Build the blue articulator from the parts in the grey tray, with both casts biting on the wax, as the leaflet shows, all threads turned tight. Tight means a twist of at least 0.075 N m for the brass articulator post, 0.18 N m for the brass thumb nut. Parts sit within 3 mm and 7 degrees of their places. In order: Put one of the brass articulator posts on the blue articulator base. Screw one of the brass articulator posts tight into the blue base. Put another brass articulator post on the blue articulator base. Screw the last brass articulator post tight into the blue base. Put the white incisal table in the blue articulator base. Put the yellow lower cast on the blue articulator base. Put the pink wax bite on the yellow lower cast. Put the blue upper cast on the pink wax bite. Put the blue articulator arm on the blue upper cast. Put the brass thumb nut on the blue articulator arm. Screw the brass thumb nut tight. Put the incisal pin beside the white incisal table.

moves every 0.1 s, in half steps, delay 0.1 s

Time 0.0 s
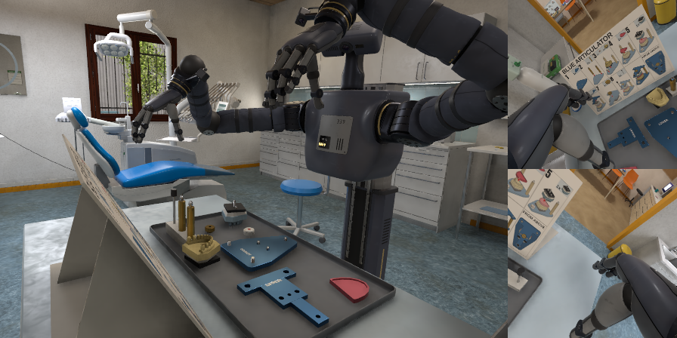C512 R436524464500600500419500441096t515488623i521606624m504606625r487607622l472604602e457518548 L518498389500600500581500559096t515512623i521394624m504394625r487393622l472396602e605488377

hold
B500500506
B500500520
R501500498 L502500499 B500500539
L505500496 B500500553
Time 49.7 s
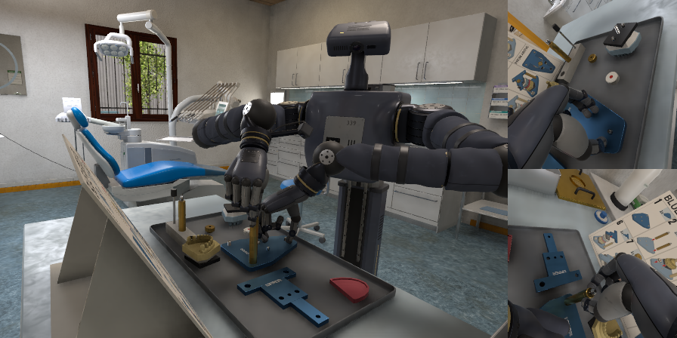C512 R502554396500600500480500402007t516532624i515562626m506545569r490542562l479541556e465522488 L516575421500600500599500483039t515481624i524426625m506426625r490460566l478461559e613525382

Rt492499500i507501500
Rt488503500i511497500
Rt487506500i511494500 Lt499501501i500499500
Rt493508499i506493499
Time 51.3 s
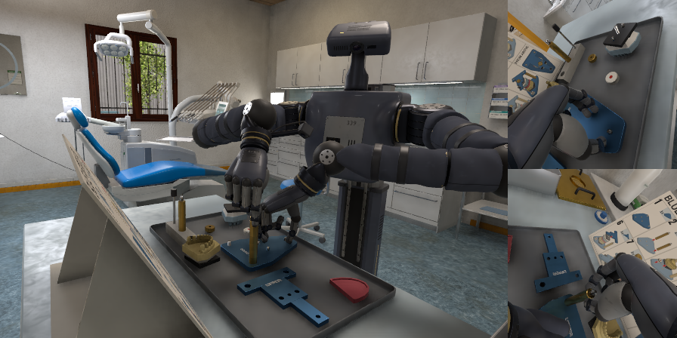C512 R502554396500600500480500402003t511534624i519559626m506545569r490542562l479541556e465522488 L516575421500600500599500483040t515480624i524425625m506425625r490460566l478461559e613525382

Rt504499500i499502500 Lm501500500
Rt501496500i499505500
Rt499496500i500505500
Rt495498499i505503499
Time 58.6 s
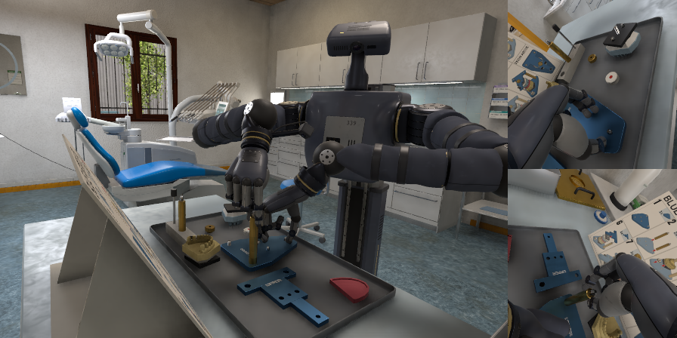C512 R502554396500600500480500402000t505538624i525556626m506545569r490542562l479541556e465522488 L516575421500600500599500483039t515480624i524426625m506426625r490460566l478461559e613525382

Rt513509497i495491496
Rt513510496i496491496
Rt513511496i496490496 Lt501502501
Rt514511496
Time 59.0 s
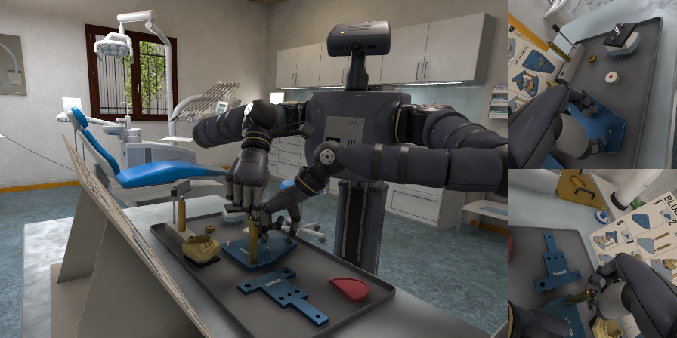C512 R502554396500600500480500402000t506536623i519558625m506545569r490542562l479541556e465522488 L516575421500600500599500483039t515480624i523426626m506425625r490460566l478461559e613525383

Rt511510497i499490496
Rt511505499i499497498 Lt501503500m501499500
Rt511497501i498505500
Rt511494501i498507500 Lt501504500i500501499m501500500
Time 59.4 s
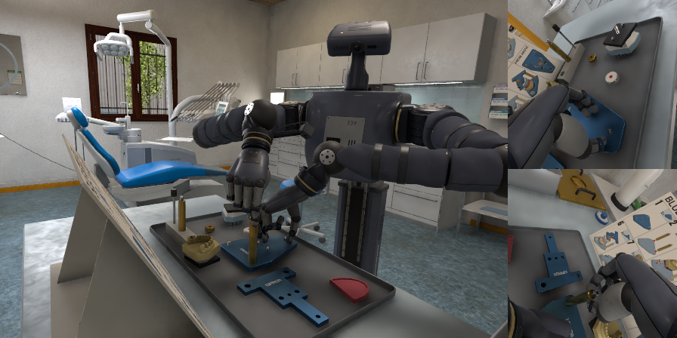C512 R502555396499600500480500402004t509534623i516560625m506545569r490542562l479541556e465522488 L516575421500600500599500483040t515480624i523426625m507425625r490460566l478461559e613525382

hold
Rt502497500
Rt499499500i500502500 Lm500500501
Ri501501500 Li500499501
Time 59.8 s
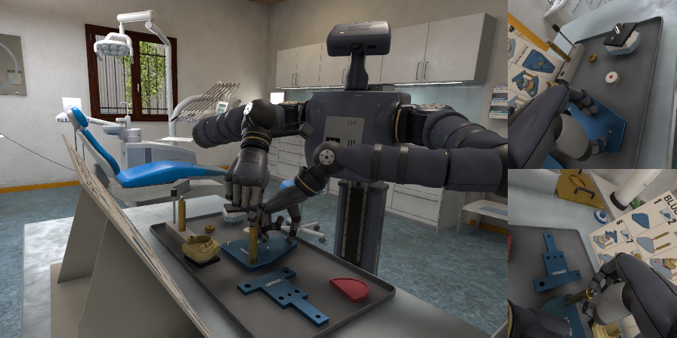C512 R502554396499600500480500402011t515529624i516565625m506545569r490542562l479541556e465522488 L516575421500600500599500483040t515481624i523426625m507425625r490460566l478461559e613525382

Rt500500501i499500500 Lt500502501m499500501
Rt500500501m500500502r500500502l500499501
Rl500498503
Rt500503500m500499505r500499504 Lt501501501i501499500
Rt499506500i500497501l500499502
Rt499506500r500499502
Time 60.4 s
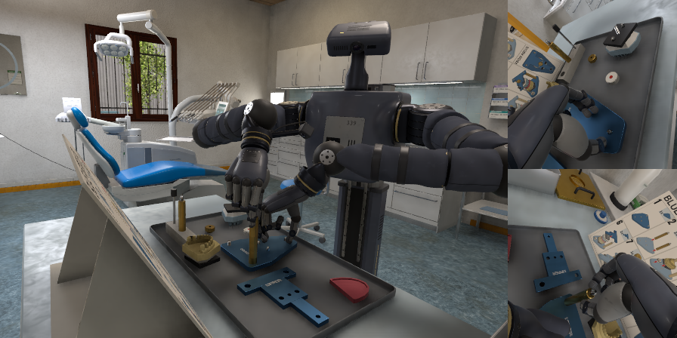C512 R502554396499600500480500402010t516530625i515565625m506544573r490541565l479539559e465522488 L516575421500600500599500483040t515481624i524426625m506425625r490460566l478461559e613525382

Rt500506499i501495500
Rt500501499i501493499
Rt500502499i500496499
Rt501512496i502489496m500500499r500500499
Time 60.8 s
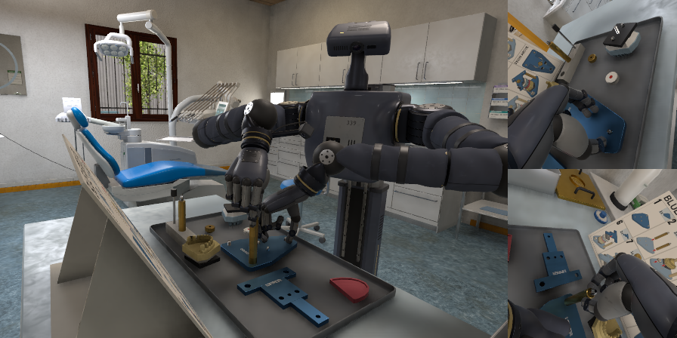C512 R502555396499600500480500402004t515533624i516560625m506544574r490540566l478539559e465522488 L516575421500600500599500483040t515480624i524426625m506425625r490460566l478461559e613525382

Rt503525491i504478491m500500497r500500497l501501498
Rt504534485i506469485 Lm500501500
Rm500500497r500500497l501501497
Rm500500497r500500497
Rm500500497r500500497l500500498
Rm500500497r500500497l500500498
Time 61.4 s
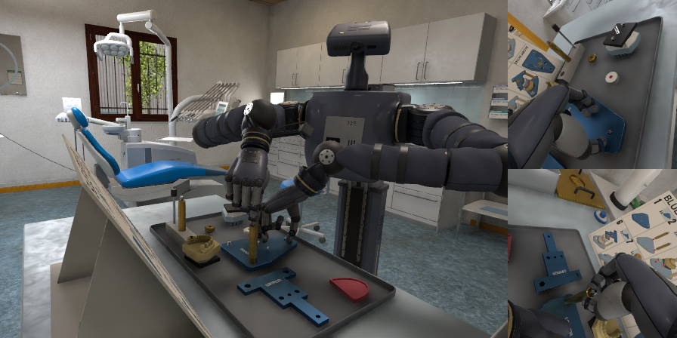C512 R502555396499600500480500402002t515535624i516560625m506544571r490540562l479540556e465522488 L516575421500600500599500483040t515480624i524426625m506425625r490460566l478461559e613525382

Lt501502500i499500500
Rm500500497r500500497l500501498
hold
Rm500500497r500501497l500501498
hold
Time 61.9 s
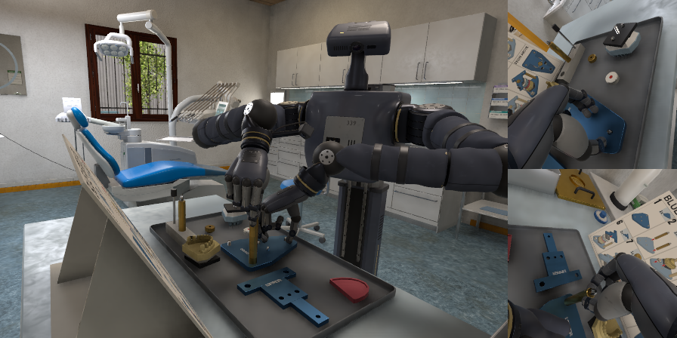C512 R502554396499600500480500402002t515535624i516560625m506544566r490540558l479541553e465522488 L516575421500600500599500483040t515481624i524426625m506426625r490460566l478461559e613525382

Rm500500497l500501498
Rm500501498r499501499
Lt501501501
hold
Lm500500501
Li500500501
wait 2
Li501499500
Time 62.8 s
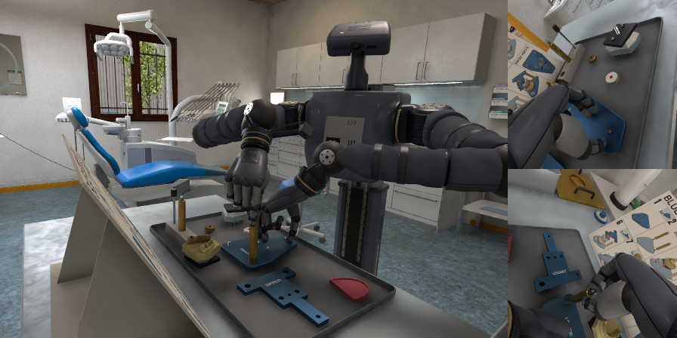C512 R502554396499600500480500402003t515535624i516560625m507545563r490542556l478542551e465522488 L516575421499600500599501483040t515481624i523426626m506426626r490460566l478461559e613525382

hold
hold
hold
Lt500501501
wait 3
Lm500500499
hold
Lt500502500
Li499500499
hold
R499502496500502500500 Lt501502500m500500501
R499502496500506500500
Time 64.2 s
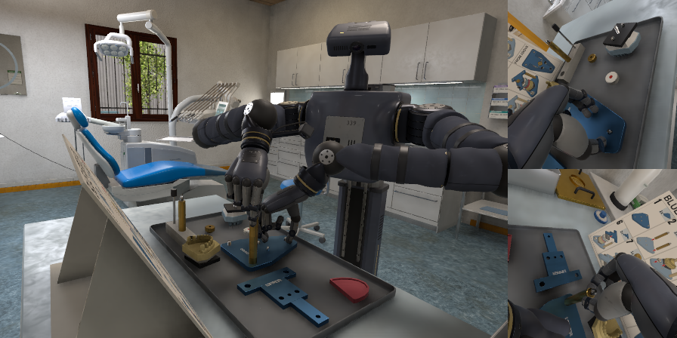C512 R502554396499600500480500402003t515535624i516560625m507545563r490542556l478542551e465522488 L516575421500600500599500483039t515480624i523425625m506426625r490460566l478461559e613525382

R498502499502508499500
R497502497502508499500 Li500500501
R499502496500508500500 Li500498501
R498500499500508500500 Lt500497500i500501500m500502500r500500499
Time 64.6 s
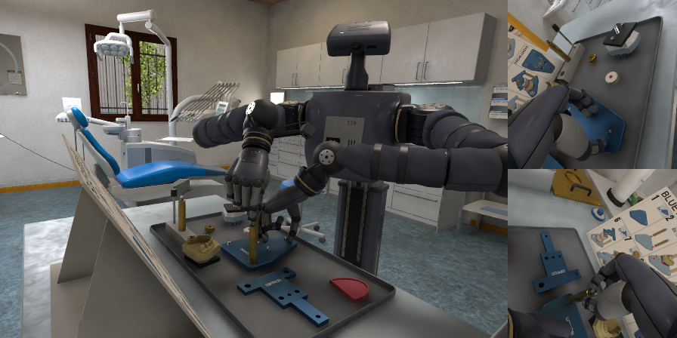C512 R502555396500600500474500403003t514535624i516559625m507545563r490542556l478542551e466522487 L516575421500600500599500483040t515481624i523426625m506426625r490460566l478461559e613525382

R498502499500508500500 Lt500493499i500502499m500503499r500500497l501500497
R497502497500508500500 Lt500494500i500502500
R497502497500508500500 Lm500501500r500500497
R497502497500508500500 Lt500497500r500500497l500500498
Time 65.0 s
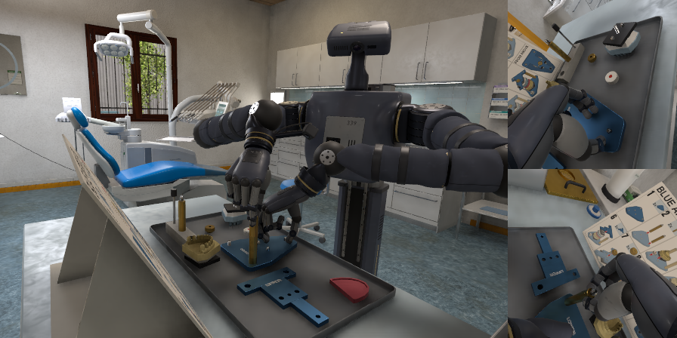C512 R502555396500600500469500405003t513535624i516559625m507545563r490542556l478542551e466522486 L516575421500600500599500483036t515479624i523426625m506429624r490460564l479461557e613525382

R498502499500508500500 Lt500498500m500499500
R498502499500508500500t507533485r500501500 Lt500499500m500499500r500499498l500499499
R497502497502508499500 Li501500500m500498500r500499500
R497500497502506499500 Lt500499500r500499501l500500501
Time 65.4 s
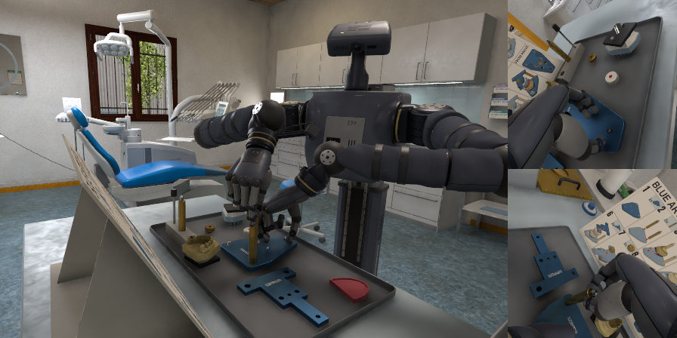C512 R502555396499600500463499407002t512535624i516559625m507545563r490542556l478542551e467522485 L516575421500600500599500483037t515479624i523427625m506428625r490460561l479460555e613525382

R498500499500508500500 Li500499500r500500502
Lt500500501l500501502
R497502497500504500500t509532485 Lr500500502
hold
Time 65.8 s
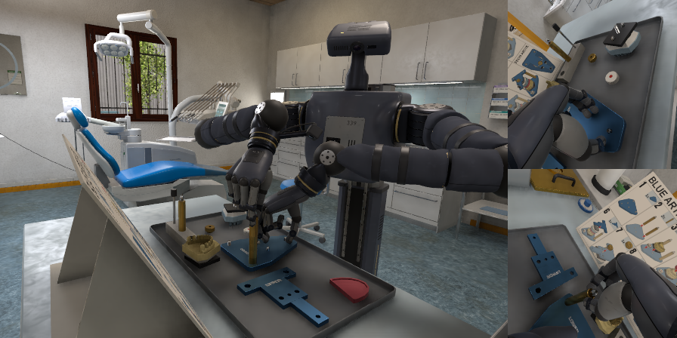C512 R502554396499600500459499409002t512535624i516559625m507545563r490543556l478542551e467522485 L516575421500600500599500483038t515479624i523427625m506427625r490459563l478461557e613525382

R498502499500504500500
hold
R498502499502502499500t510533484i505471485
R498500499502502499500 Ll501500501
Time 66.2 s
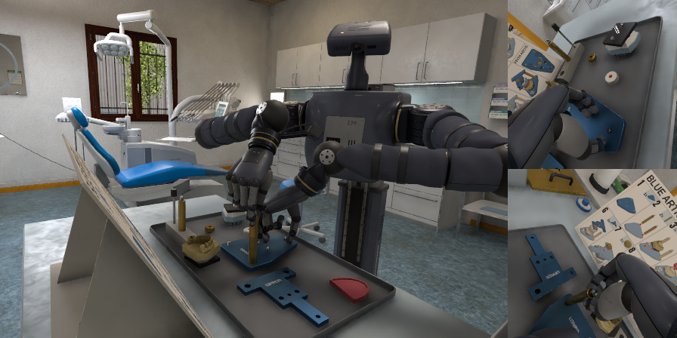C512 R502555396499600500457499410002t512535624i517559625m507545563r490543556l478542551e468522484 L516575421500600500599500483037t515479624i523427625m506427625r490459564l478461557e613525382

R497500497500504500500
R498502499500500500500 L498502499500500500500
Rt511533485 Lr500500501
Lt500501500
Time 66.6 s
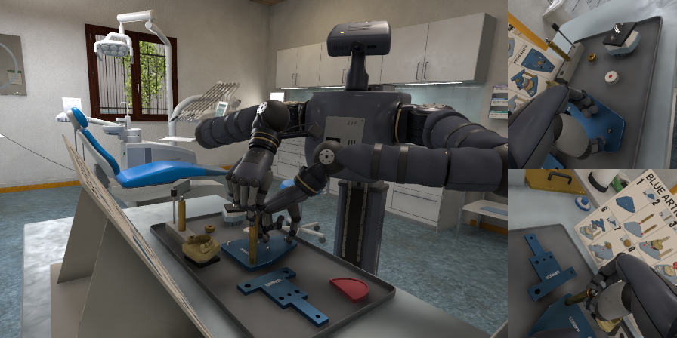C512 R502555396499600500457500410002t512535624i517559625m507545563r490543556l478542551e468522484 L516575421501600500599499483037t515479624i523426625m506427625r490459564l479461558e612524382

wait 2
Rt509526490i503478491
Rt503509498i501492498
Rt500499500i500501500
Rt500498500i499502500
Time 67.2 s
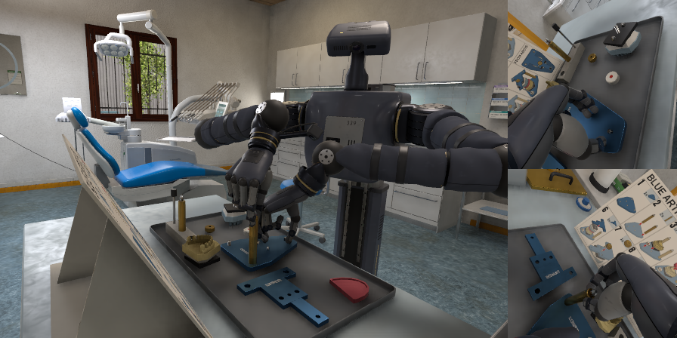C512 R502554396499600500457500410004t512534625i517560626m507545563r490543556l478542551e468522484 L516575420501600500599499483038t515480624i523426625m506427625r490459565l479461558e612525382

Rt500497499i499503499
Rt500497500i499504500
Rt502488500i499511500m500498503r500499502l500498504
Rt502491500i499508500m500499504r500498506l500499503
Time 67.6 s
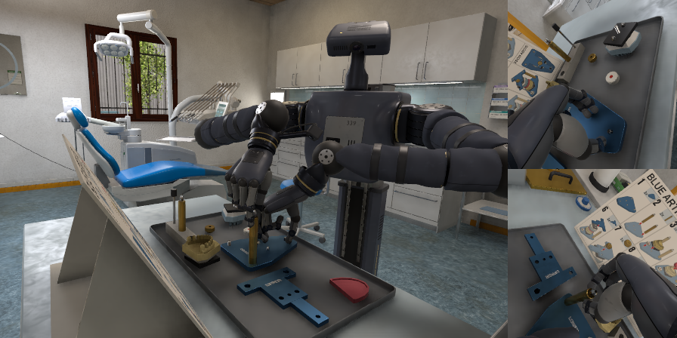C512 R502555396499600500457500410010t512530624i516564625m507545563r490543556l478542551e468522484 L516575420501600500599499483038t515480624i523426625m506427625r490459565l479461558e612525382

Rt502494500m500499509r500500505l501498506
Rm500499507r500499503l501500503
Rt501500500m500500506r500500502l500500503
Rr500500502l500500502
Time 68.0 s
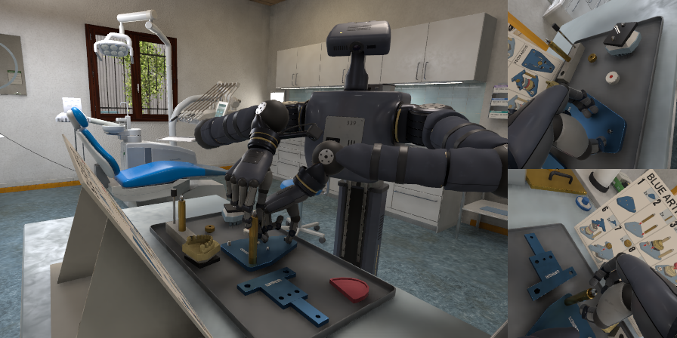C512 R502555396499600500457500410020t514522624i515571625m507543572r490541562l479540557e468522484 L516575420501600500599499483038t515480624i523426625m506427625r490459565l479461558e612525382

Rr500500502
Rr500500502
Rr500500502l501500501
Rm500500501r500500502
hold
Rr500499501l500499501
hold
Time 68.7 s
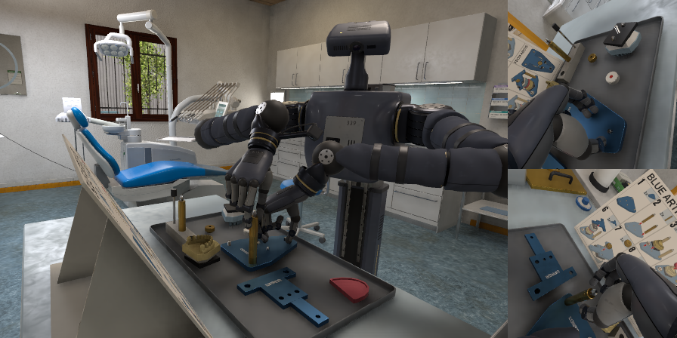C512 R502555396499600500457500410020t515522624i515571625m507543574r490540566l479539560e468522484 L516575420501600500599499483038t515480624i523426625m506427625r490459565l479461558e612525382

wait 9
R502498501
hold
hold
hold
R500500500500496500500
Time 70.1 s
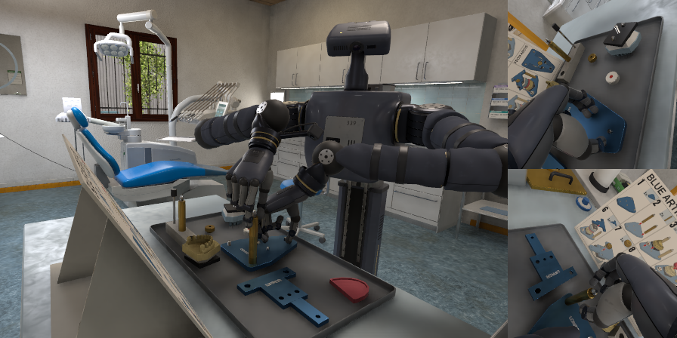C512 R502554396499600500457500410020t515522624i515571625m507543574r490540566l479539560e468522484 L516575420501600500599499483038t515480624i523426625m506427625r490459565l479461558e612525382

R500500500500492500500
R498502501500490500500
R498502501500490500500
R498500501500490500500
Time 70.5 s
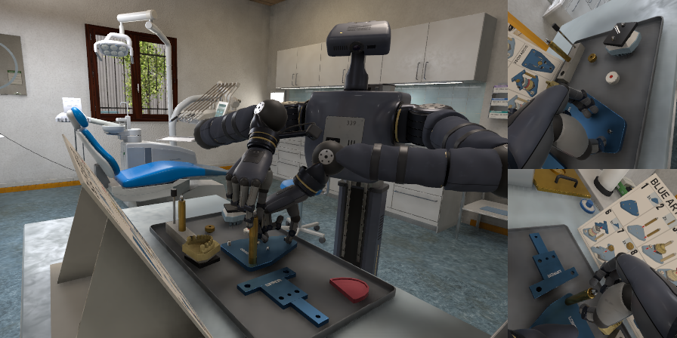C512 R502555396499600500463500407020t515522624i515571625m507543574r490540566l479539560e467522485 L516575420501600500599499483038t515480624i523426625m506427625r490459565l479461558e612525382

R499500498500490500500
R500500500500490500500
R500500500500490500500
R500500500500492500500
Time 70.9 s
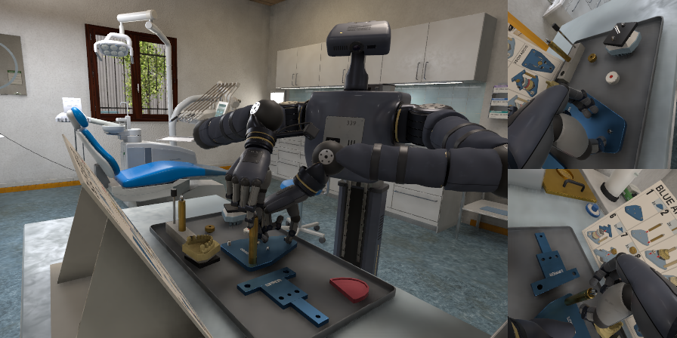C512 R502554396499600500469500405020t515522624i515571625m507543574r490540566l479539560e466523486 L516575420501600500599499483038t515480624i523426625m506427625r490459565l479461558e612525382

R500502500500492500500
R500500500500490500500
R500500500500490500500
hold
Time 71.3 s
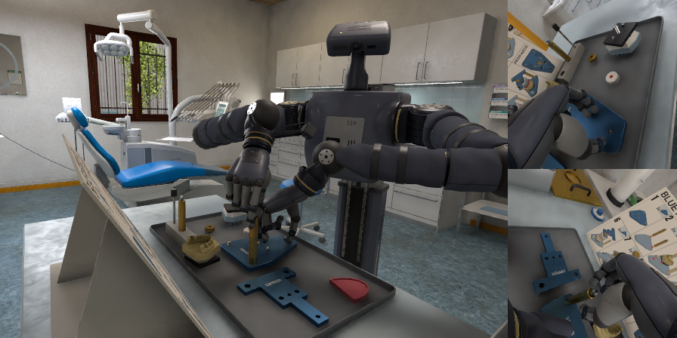C512 R502554396499600500477500403020t515522624i515571625m507543574r490540566l479539560e466523487 L516575420501600500599499483038t515480624i523426625m506427625r490459565l479461558e612525382

hold
hold
R499496498501500498500i500501500
R498490501
R497480503t501505499i500496499m500500499r500500499l500500499
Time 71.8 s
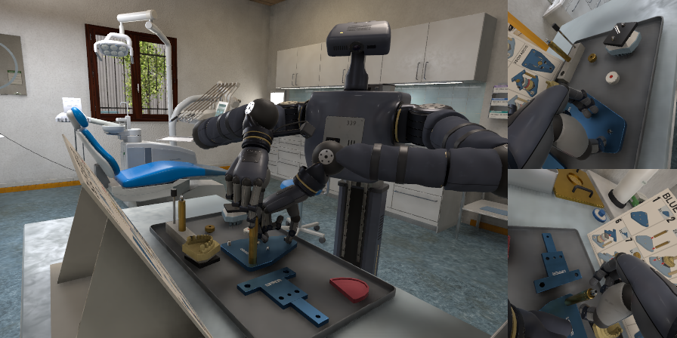C512 R502554396500600500477500403020t515522624i515572625m507543574r490540566l479539560e466523487 L516575420501600500599499483038t515480624i523426625m506427625r490459565l479461558e612525382

R492472507t501501500i500498500m499500500r500501500
R475468516500502500500t501503500i500498500r500500499
R458470527t500498501i500501501r500500501l501500500
R439476541500504500500t500503500i500498500r500499500
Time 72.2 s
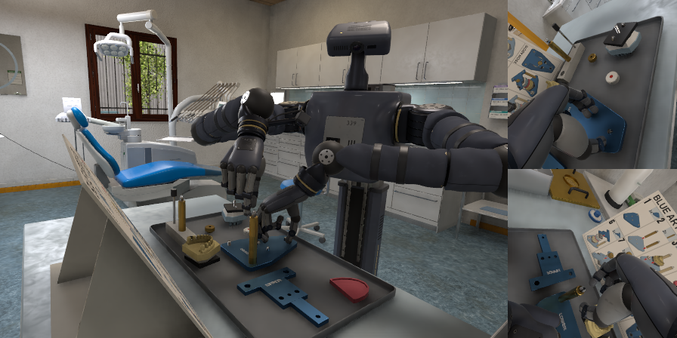C512 R499548399500600500477500403017t515525624i515570625m506543574r490540566l478539559e464520489 L516575420500600500599500483038t515480624i523426625m506427625r490459565l479461558e612525382

R426484554500506500500t500498500i499500500e463490565
R418494560499506498500t500499500e463496578
R412500562500506500500i500501500e467502583
R412504562502506499500r500501500e472502581
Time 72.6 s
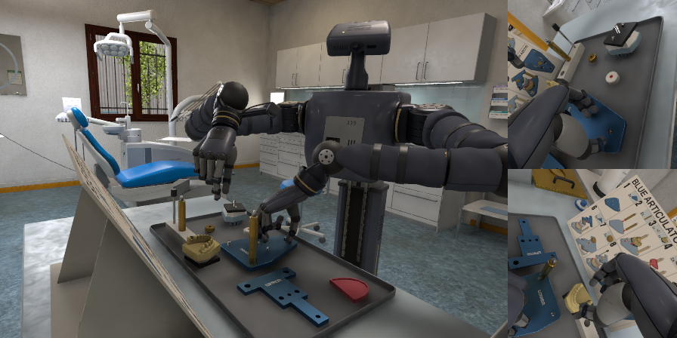C512 R479545412500600500472500404018t515524624i515570625m506543574r490540566l479539559e455519507 L516575420500600500599499483038t515480624i523426625m506427625r490459565l479461558e612524383

R414506561502506499500
R422508553500506500500
R434510545500504500500
R453510533
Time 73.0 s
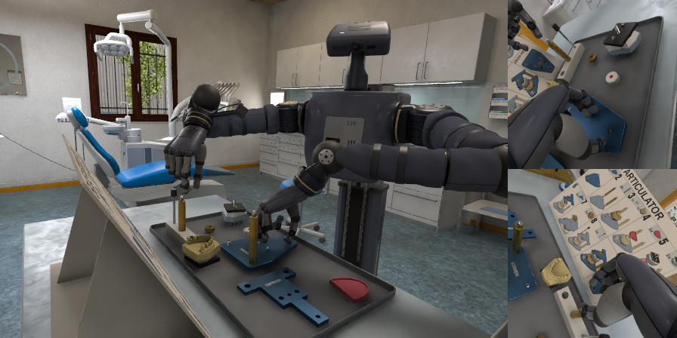C512 R463547424501600500468500405018t515524624i516571625m506543574r490540566l479539559e451520523 L516575420501600500599499483039t515480624i523426625m506427625r490459565l479461558e612525382

R473506521500502500500
R488502508
R496500501
hold
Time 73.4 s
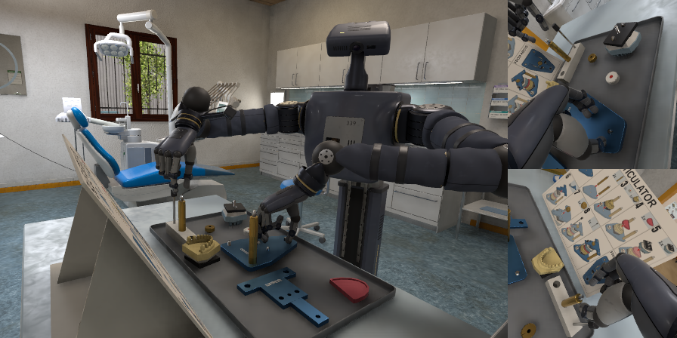C512 R459548427501600500467500405018t515524624i516571625m506543574r490540566l479539559e451520526 L516575420501600500599499483039t515480624i523426625m506427625r490459565l479461558e612525382

hold
R500504500501502502500
R500506500
R500512500
R501518502
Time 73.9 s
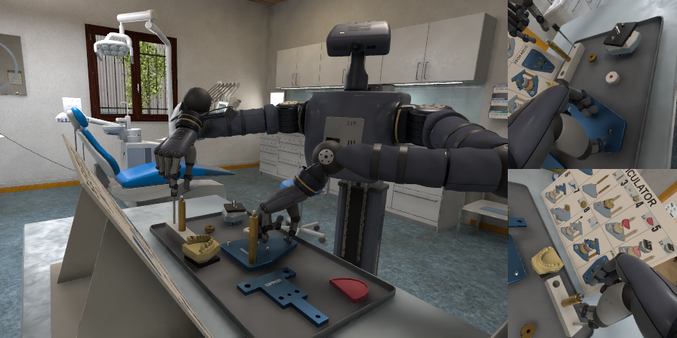C512 R459548427500600500467500406018t515524624i516571625m506543574r490540566l479539559e451521526 L516575420501600500599499483039t515480624i523426625m506427625r490459565l479461558e612525382

R501524502
R500526500
R500528500
R500526500
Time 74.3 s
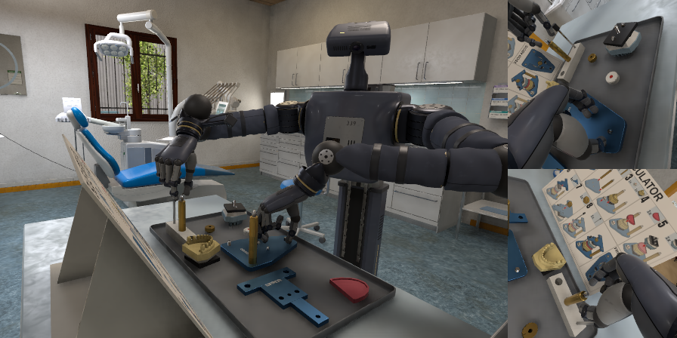C512 R459553427500600500467500406018t515524624i516571625m506543574r490540566l479539559e451523527 L516575420501600500599499483039t515480624i523426625m506427625r490459565l479461558e612525382

R500520500
R500514500
R500508500
R500506500
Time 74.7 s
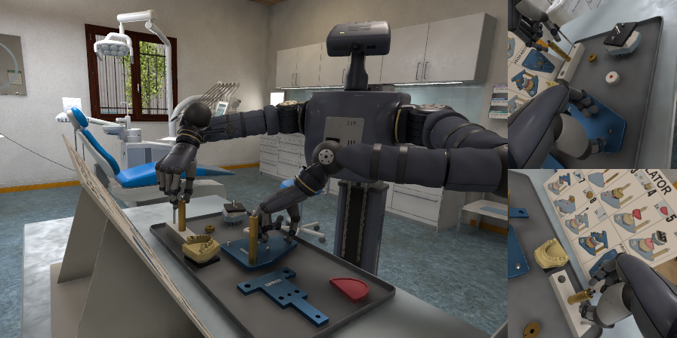C512 R459558427500600500467500406018t515524624i516571625m506543574r490540566l479539559e451525528 L516575420501600500599499483039t515480624i523426625m506427625r490459565l479461558e612525382

hold
hold
Rt500504500i500497500
Rt500505500i500496500
Rt500505500
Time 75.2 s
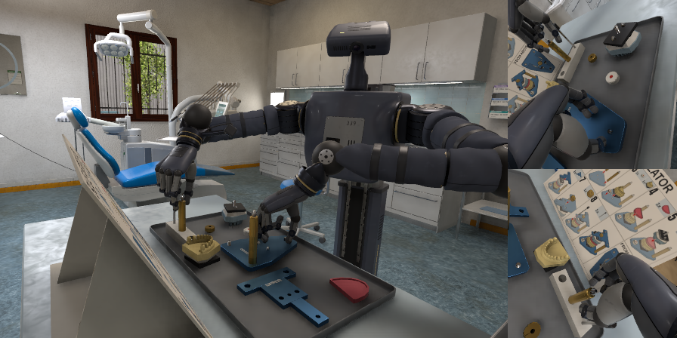C512 R459558427500600500467500406018t515524624i516570625m506543574r490540566l479539559e451525528 L516575420501600500599499483039t515480624i523426625m506427625r490459565l479461558e612525382

Rt500505500i500496500
Rt500504500i500496500
Rt500504500i500496500
Rt500504500i500495500
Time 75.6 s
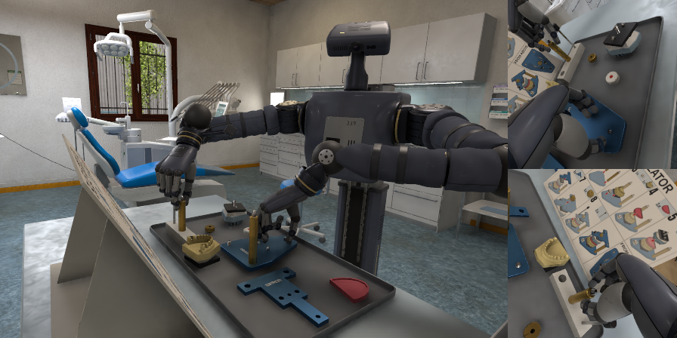C512 R459558427500600500467500406008t515531624i516565625m506543574r490540566l479539559e451525528 L516575420501600500599499483039t515480624i523426625m506427625r490459565l479461558e612525382

Rt500504500i500495500
Rt500505500i500495500
Rt500503499i500497499
Rt501507497i501493497m501500498r500500498l500501499
